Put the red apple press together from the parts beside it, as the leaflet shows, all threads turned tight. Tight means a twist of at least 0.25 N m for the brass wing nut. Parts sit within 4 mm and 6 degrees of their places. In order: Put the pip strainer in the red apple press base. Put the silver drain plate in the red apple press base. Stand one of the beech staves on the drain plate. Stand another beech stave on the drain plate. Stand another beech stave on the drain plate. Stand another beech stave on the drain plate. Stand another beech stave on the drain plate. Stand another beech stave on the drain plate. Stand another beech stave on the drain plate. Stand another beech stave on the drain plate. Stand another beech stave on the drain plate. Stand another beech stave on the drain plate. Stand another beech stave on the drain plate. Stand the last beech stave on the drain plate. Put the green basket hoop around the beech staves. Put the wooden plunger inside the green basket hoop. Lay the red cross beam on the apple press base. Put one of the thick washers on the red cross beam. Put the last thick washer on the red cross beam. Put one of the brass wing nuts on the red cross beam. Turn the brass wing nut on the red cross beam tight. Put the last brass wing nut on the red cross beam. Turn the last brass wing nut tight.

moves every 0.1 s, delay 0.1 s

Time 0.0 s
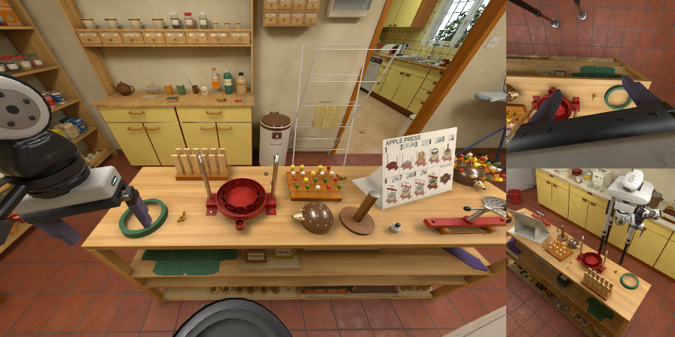C540 R435574294501600500404501473110e422545209 E484540

hold
E490500
E465500
E435500
E413500
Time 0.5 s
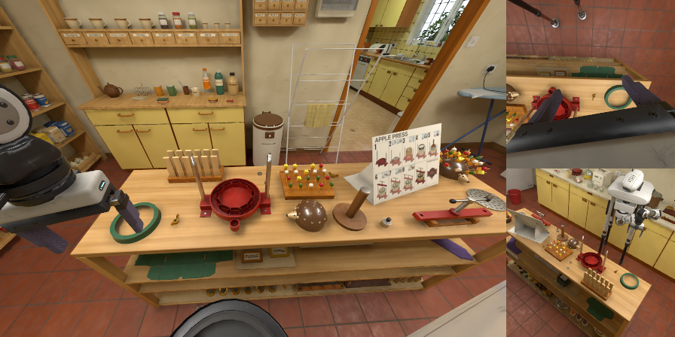C540 R428574285501600500408501462110e426545200 E477540

E411500
E431500
hold
hold
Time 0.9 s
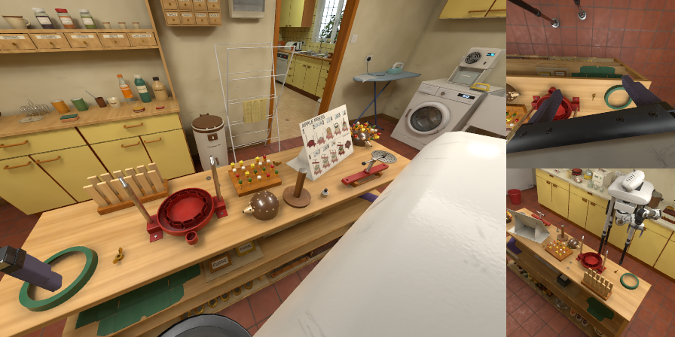C540 R414574259501600500424501434110e439545178 E459540

hold
hold
hold
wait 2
R500498500
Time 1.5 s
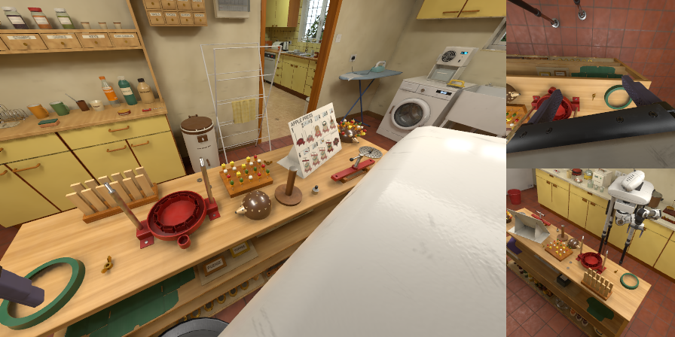C540 R414574258500600500426501433110e440545177 E458540

R500491500e500491500
R500482500e500482500
R500477500e500478500
R500476500e500478501
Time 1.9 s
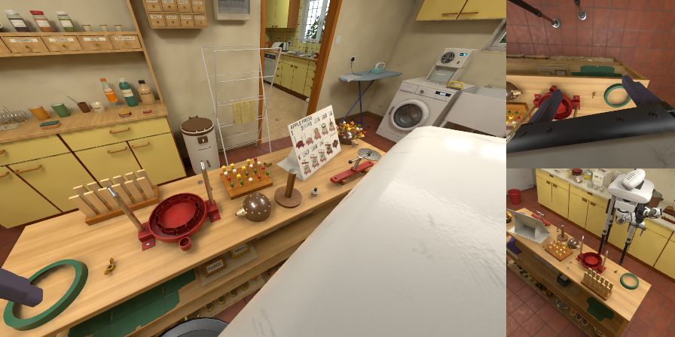C540 R414573258500600500426501433110e440545177 E458540

R500477500e500479501
R500482500e500481500
R500491500e500486498
hold
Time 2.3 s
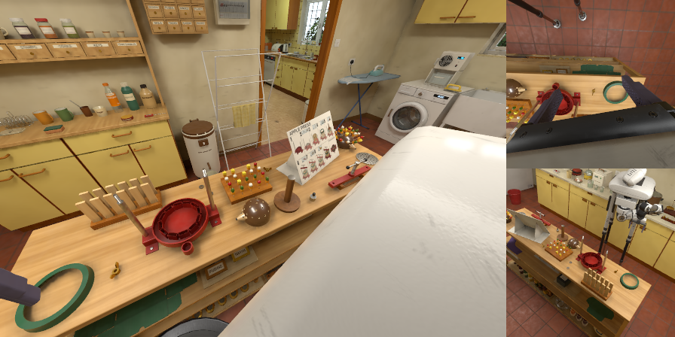C540 R414573258500600500426501433110e440545177 E458540

hold
R500500500
hold
hold
hold
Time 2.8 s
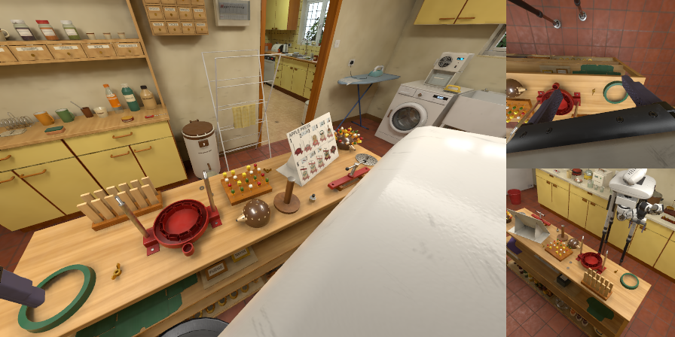C540 R414574258500600500426501433110e440545176 E458540

R501499502
R502498504501501500500
R503497506501502501500e495502503
R504496508501503501500e492503505
R506494511502503501500e491502506
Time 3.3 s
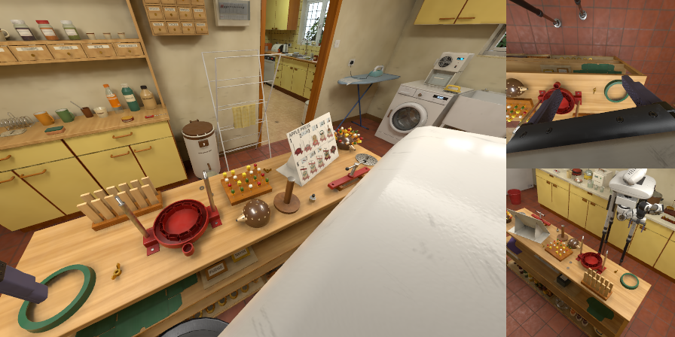C540 R415573260500600501424501435110e438546178 E458540

R508493513502503501500e490502507
R509492514502504502500e489502508
R511492516503505502500e487504509
R513491517504505502500e486504511
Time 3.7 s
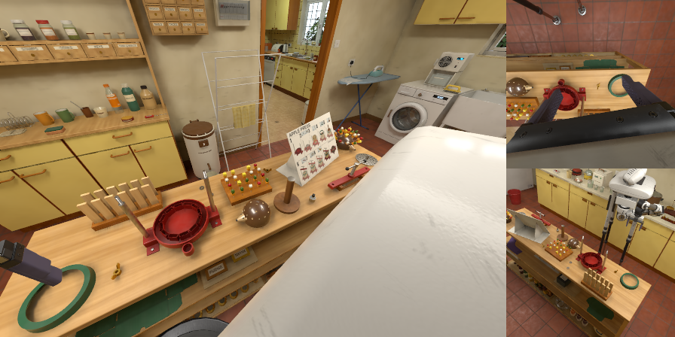C540 R418569265497600505421501439110e433547181 E458540

R515490518504506502500e485503513
R517488519504507502500e483503515
R519488519505507501500e482504518
R521487519505507501500e481505518
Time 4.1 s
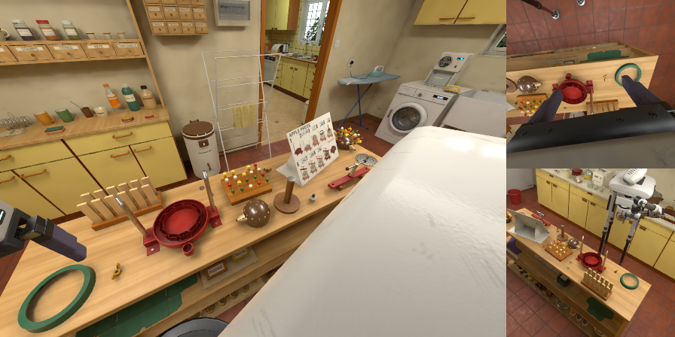C540 R425565273495599511415502447110e426548188 E458540

R524486518506508502500e481505521
R526486517506509502500e480506523
R527486516507509501500e480507525
R529486514507510500500e480507527
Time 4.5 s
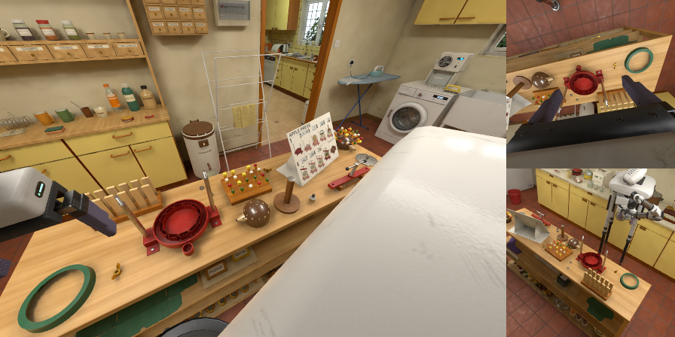C540 R436559281494598520409503458110e418550197 E458540

R531486512507510500500e480507529
R532486509508510500500e481508532
R533486506508510500500e481509534
R533486503509511499500e482509537
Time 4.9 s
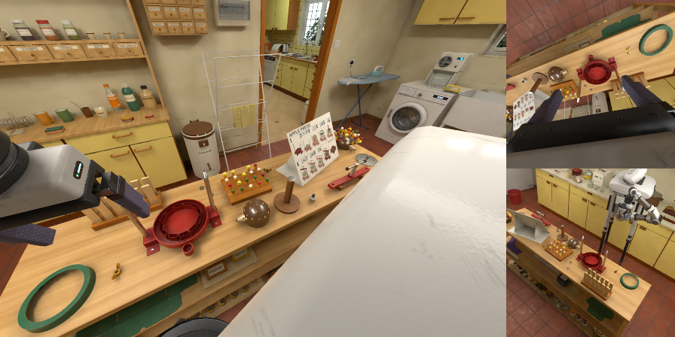C540 R450552286498595532404507473110e409553211 E458540

R532487500509512498500e484509539
R532488497509512498500e486509541
R531489494509512497500e488510544
R529490491509512496500e490511546
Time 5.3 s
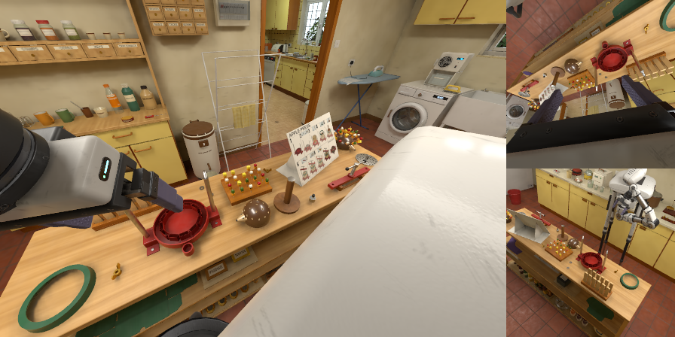C540 R464547285506589545401511491110e403557229 E458540

R526491488509512495500e492512548
R524493485509512494500e495512549
R522494484508513493500e498512551
R518496483508513492500e503512552
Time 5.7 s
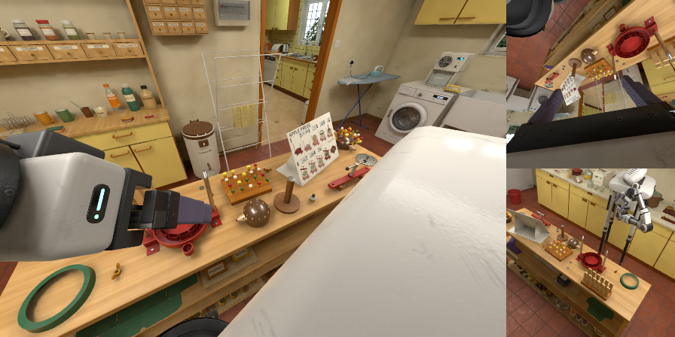C540 R475543279522581554402519511110e401563250 E458540

R515498482508513492500e506513553
R511499482507513491500e510513555
R508501482506513490500e513514554
R505503482505513488500e517516553
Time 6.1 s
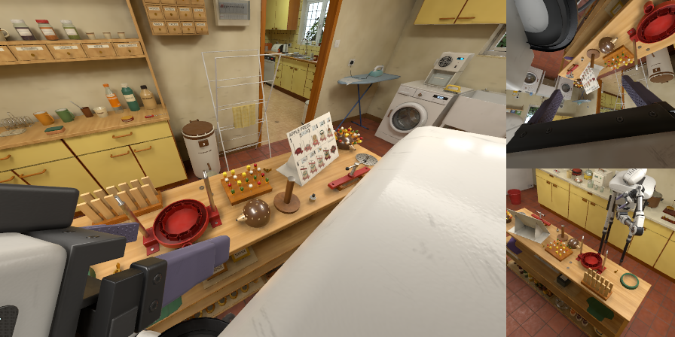C540 R481542272543570557410529533110e405568273 E458540

R502503482504514487500e522515553
R497501480501517487500e526514552
R489497476498522486500e530513549
R477493472494528486500e534513548
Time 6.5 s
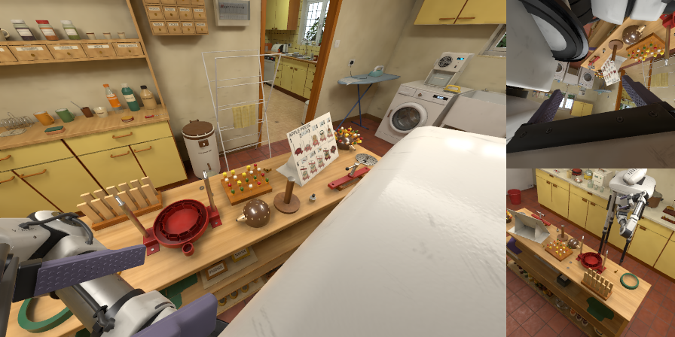C540 R481543263568557546428543554110e416575296 E458540

R468491474492532487500e539510547
R465490481491532489500e542504543
R465490490490530491500e546500541
R466490498490529492500e550497538
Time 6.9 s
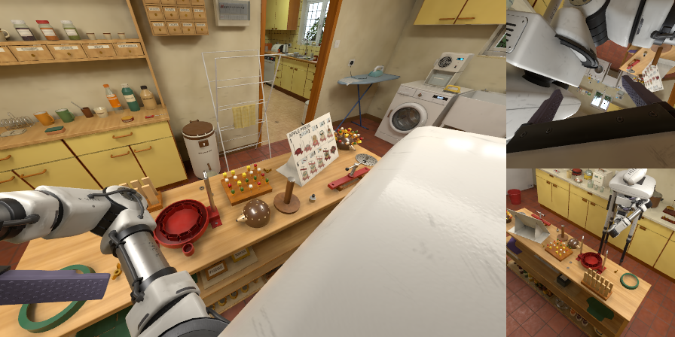C540 R467539253590544504468561572110e434578315 E458540

R466492505490529493500e553495534
R466494512490530495500e554495529
R466496519490530497500e556494525
R467500526491530498500e558495521
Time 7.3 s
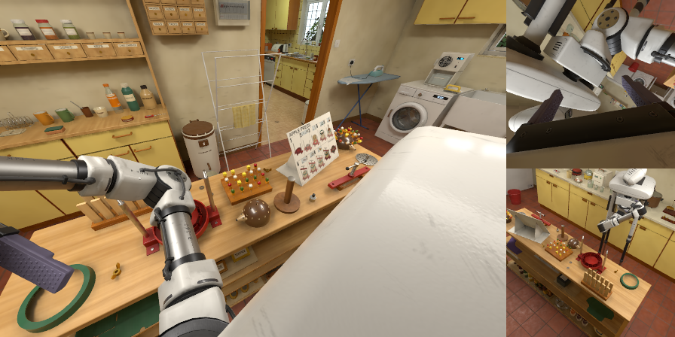C540 R452536257585532458506573568110e458576328 E458540

R469503533492530499500e558494516
R472505540492530500500e560495512
R477508546493531500500e561496508
R483511551495531501500e560494503
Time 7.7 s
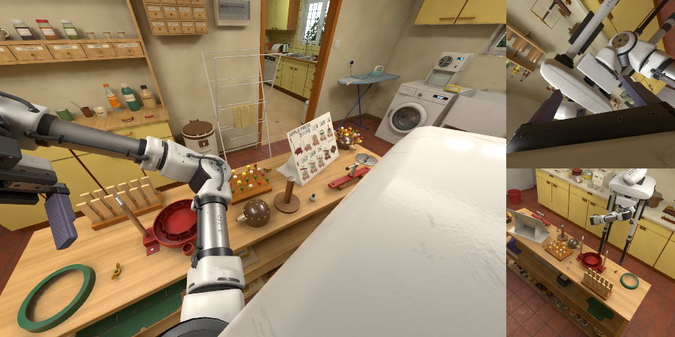C540 R439539273558523421534580548110e483574333 E458540

R489514556496530502500e557497499
R496515560497530502500e555497495
R505516562498530502500e556495491
R513519562499529502500e555495487
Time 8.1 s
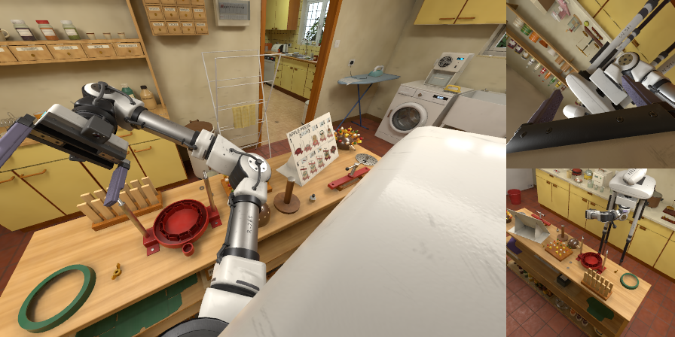C540 R436545299516518403550584523110e508573331 E458540

R520521562501529502500e552494484
R527526563504529502500e549496482
R532534565510530503500e548495478
R536543565519529503500e542492478
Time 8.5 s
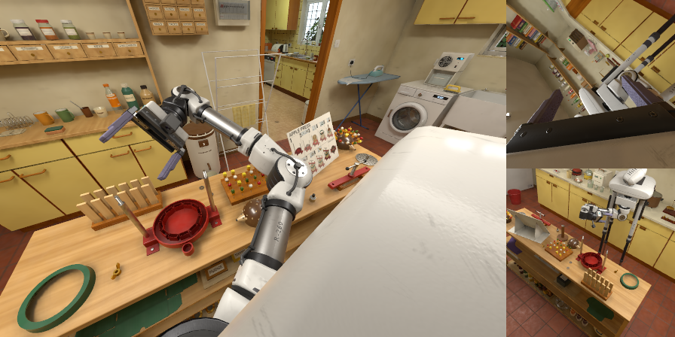C540 R446556326472521406553585503110e530571323 E458540

R538547562525524500500e534490478
R540546556527519497500e527491481
R544542551527514495500e522491483
R549538548526511493500e519491484
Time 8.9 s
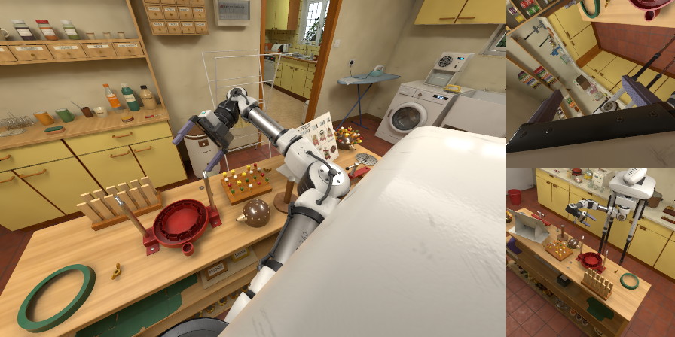C540 R464575352444550434556582514110e543567315 E458540

R555534544524509491500e518492484
R559530540523507489500e517493484
R563526535521505488500e515492485
R565523530518504487500
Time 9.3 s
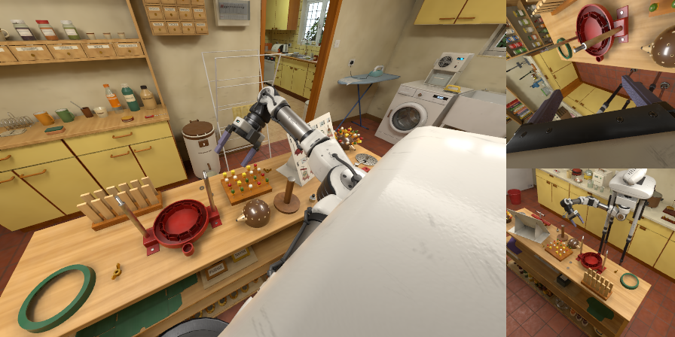C540 R490590371446576463569565532110e551565308 E458540

R565519525516503486500
R565515520514502486500
R564511516512501486500
R561509511511500486500
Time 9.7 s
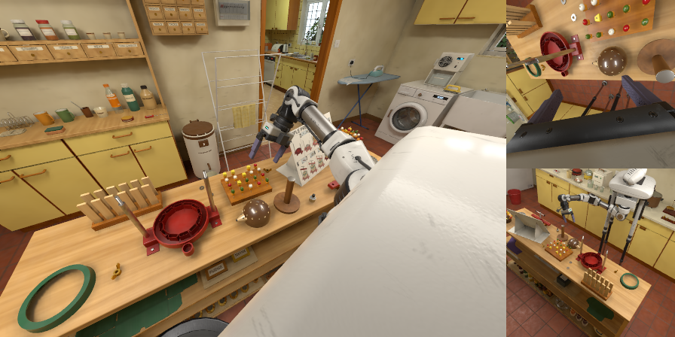C540 R519597380462591484581542540110e556562302 E458540

R558507508509500486500
R554504505507500487500
R550503502505500488500e507499490
R545502500504499489500
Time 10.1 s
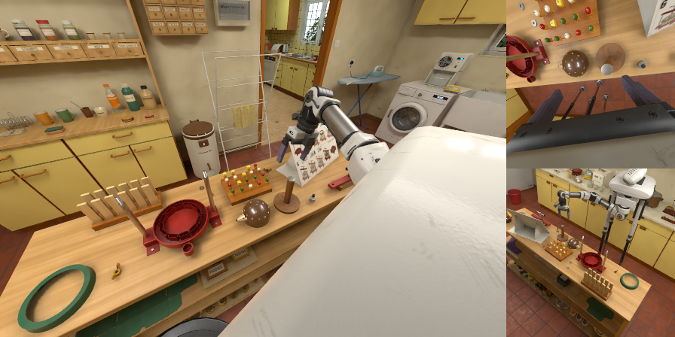C540 R545600383480598495588520544110e559560297 E458540

R541500498503499491500
R536499497502500492500
R530499497502500492500
R524499498501500494500
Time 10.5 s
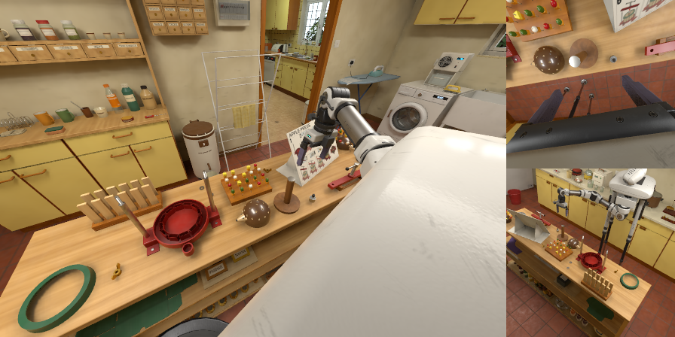C540 R562600382494600499589506545110e561558293 E458540

R518500498501500496500
R512500498501500497500e503503498
R506500499500500498500
R502500500
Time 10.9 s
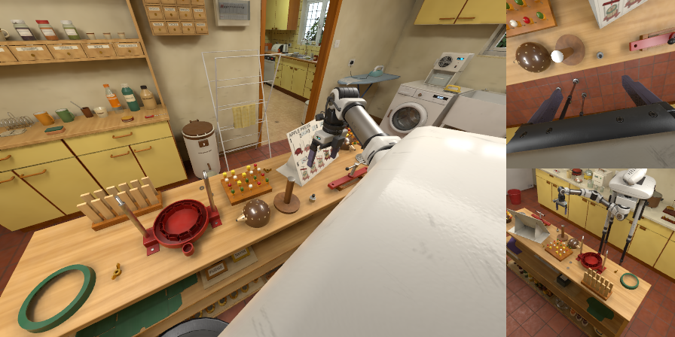C540 R569600381500600500589500545110e562559292 E458540

hold
hold
R500501500500500500460
R502506503500500500460
R505513506500501500460
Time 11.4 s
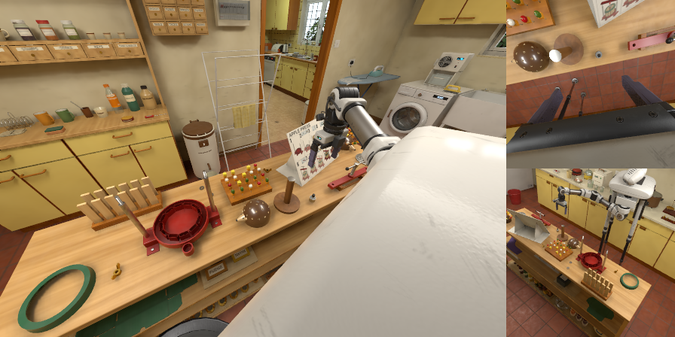C540 R569600381500600500589500545110e562559293 E458540

R507526511500503500500
R509538514500504500500
R508546514501504500460
R507549511501503500460
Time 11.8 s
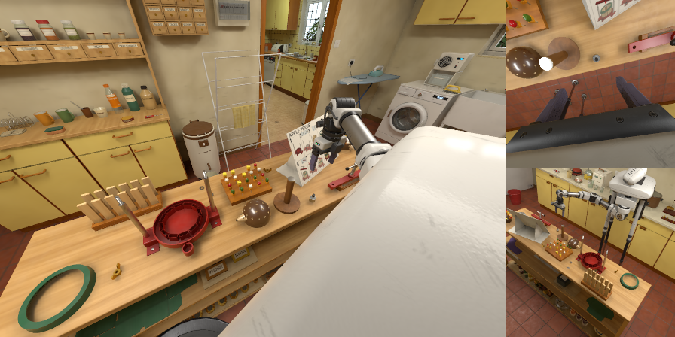C540 R573613386500600500591501541076e560567297 E458540

R505550508500502500470
R504549506500502499500
R502546504
R501540501
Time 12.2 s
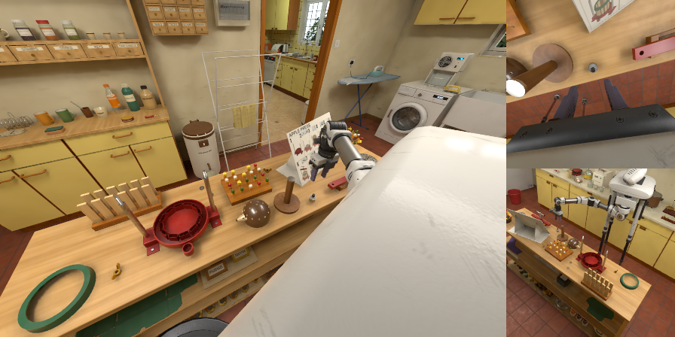C540 R575635389500600500593500538040e560577300 E458540

R501528500
R500517500
R500509500
R500504500
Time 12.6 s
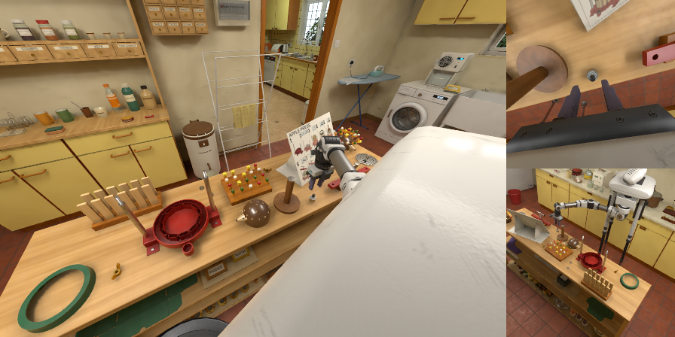C540 R575646389500600500593500538040e560582300 E458540

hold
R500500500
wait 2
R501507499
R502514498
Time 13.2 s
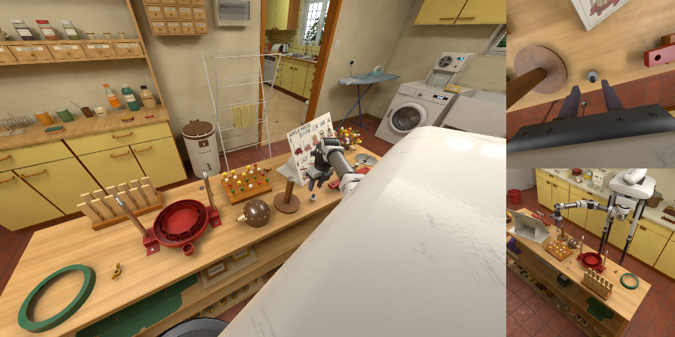C540 R575647389501600500593499538040e560583300 E458540

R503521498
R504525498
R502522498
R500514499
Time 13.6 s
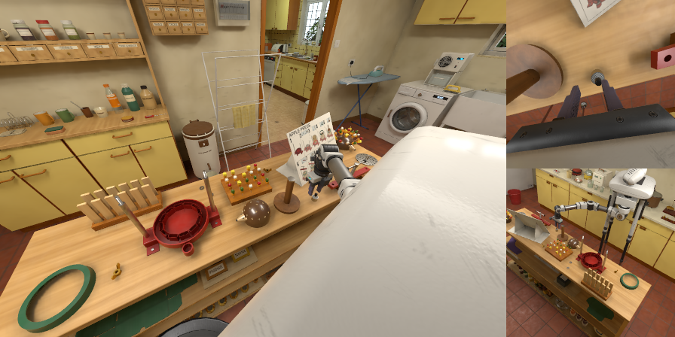C540 R576656388500600500593500538040e560587300 E458540

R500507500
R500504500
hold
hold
